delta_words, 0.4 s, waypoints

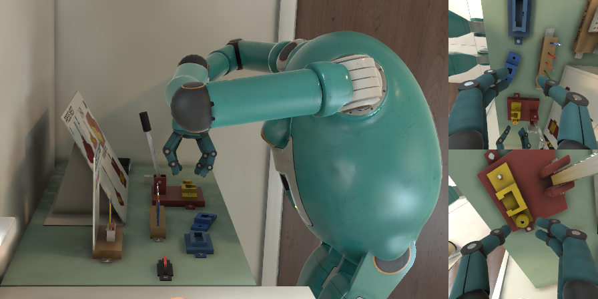R -77 488 1880, 0 100 -1, -96 0 28, 40, tips 0 -29 146, 12 28 147, -12 28 147. L -61 416 1595, 0 100 1, -99 0 -13, 47, tips 0 33 145, 12 -32 147, -12 -32 147. Base. Camera 566, 1 22 97, 100 -5 0

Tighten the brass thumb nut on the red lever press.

R right 19 up 59 away 34 tipaway 0 open 1t500500500i500499500m500499500 L away 1 tipaway 0 open 1t500499500i500500500m500500500 B500500500
